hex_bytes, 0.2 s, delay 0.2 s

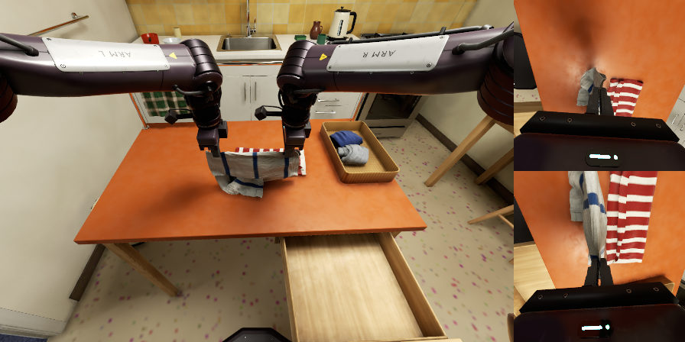R 96 403 467, 0 99 17, -1 -17 99, 4. L -124 404 467, 0 99 17, 0 -17 99, 2. Base. Head 0 46. Camera 1410, 0 72 69, 100 0 0

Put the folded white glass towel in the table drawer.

8017528D17BC7F67FDF3F7FB7508D87BC7FD801FFF800800800800800
